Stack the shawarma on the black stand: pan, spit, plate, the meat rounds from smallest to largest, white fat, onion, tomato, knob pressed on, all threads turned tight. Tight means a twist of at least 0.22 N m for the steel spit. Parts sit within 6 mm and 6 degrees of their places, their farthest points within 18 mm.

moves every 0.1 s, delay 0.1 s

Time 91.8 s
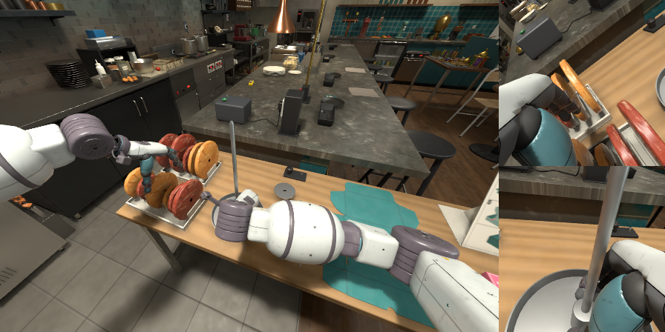C542 R490643348469591526561498579040t522528653i530588655m506588655e603609291 L425612361500600500455500410119t521514652i530370653m506370655e334552255 E506541

R501498502503459500500
R500498502502458501500e546461490
R501500502500458501500
R501498502500459502500e529453502
R500498502499461502500
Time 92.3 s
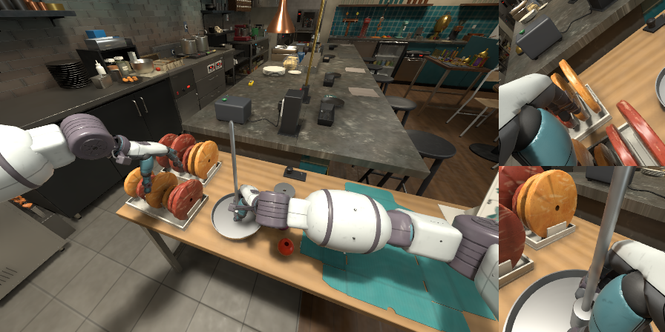C542 R490643348461592502493495600040t522528653i530588655m506588655e625591288 L425612361500600500455500411119t521514652i530370653m506370655e333552255 E506541

R500498503499464502500
R500498503499470502500
R500498503500476502500e495455519
R499498502500479501500
R500498503500479500500e488474516
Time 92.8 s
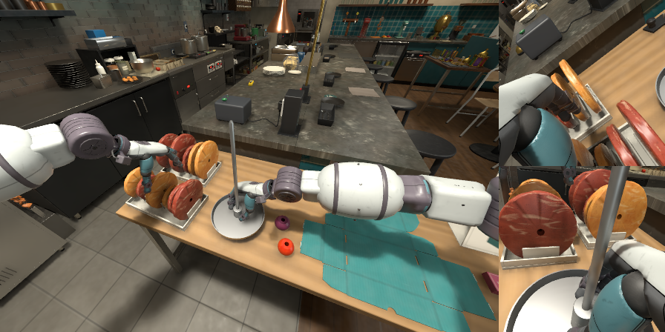C542 R490643347466591478437494577040t522528653i530588655m506588655e627563297 L425612361500600500455500410119t521514652i530370653m506370655e333552255 E506541

R499499503499479500500e489502508
R498499502499478500500e490527501
R498500500499477501500e488540498
R498500501500475501500e482544500
R498500502500469500500
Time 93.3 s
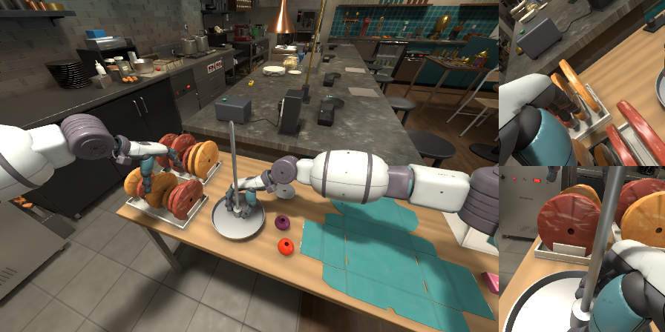C542 R490643348477591466412495547040t522528653i530588655m506588655e621575299 L425612361500600500455500410119t521514652i530370653m506370655e333552255 E506541

R497500501500462499500
R496499501500459499500
R496501500500458498500t500503500i500497500m500497500
R496500500500458497500t500505500i500495500m500494500e441494530
R496499500501460496500t499505500i500495500e441488528
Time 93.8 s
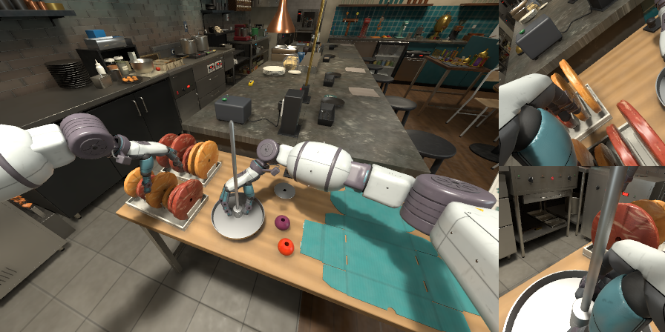C542 R490643347500591460401495488039t522528653i530587655m506588655e603581308 L425612361500600500455500410119t521514652i530370653m506370655e333552255 E506541

R497500499501465496500t499505500i500495500m500494500e448488523
R498500499502472496500t499500500i500495500m500494500
R499500500501484497500i500495500m500494500
Ri500494500m500499500
Rt500504499i500499499m500498499
